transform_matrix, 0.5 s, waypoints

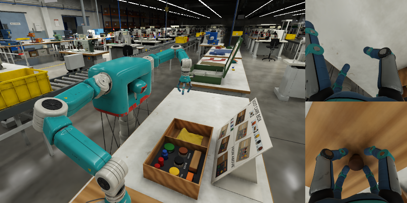R 395 -615 32, 1 0 -100, 0 100 0, 49, tips 0 -31 123, 31 0 123, 0 31 123, -31 0 123. L 350 308 154, 1 0 -100, 99 17 1, 47, tips 0 30 123, 96 0 109, 0 -30 123, -96 0 108. Base. Camera 631 -842 616, -39 81 -43, 90 43 -1
right matrix: -1.000 0.000 0.005 0.395 0.000 1.000 0.000 -0.615 -0.005 0.000 -1.000 0.032; gripper: 0.049; thumb: 0.000 -0.031 0.123; index: 0.031 0.000 0.123; middle: 0.000 0.031 0.123; ring: -0.031 0.000 0.123
left matrix: -0.165 0.986 0.005 0.350 0.986 0.165 0.003 0.308 0.002 0.005 -1.000 0.154; gripper: 0.047; thumb: 0.000 0.030 0.123; index: 0.096 0.000 0.109; middle: 0.000 -0.030 0.123; ring: -0.096 0.000 0.108
base: 0.000 0.000 0.000

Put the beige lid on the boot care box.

right matrix: -1.000 0.000 0.006 0.395 0.000 1.000 0.000 -0.615 -0.006 0.000 -1.000 0.026; gripper: 0.043; thumb: 0.000 -0.027 0.123; index: 0.026 0.000 0.123; middle: 0.000 0.026 0.123; ring: -0.026 0.000 0.123
left matrix: -0.165 0.986 0.005 0.350 0.986 0.165 0.003 0.308 0.002 0.006 -1.000 0.154; index: 0.097 0.000 0.108
base: 0.000 0.000 -0.001
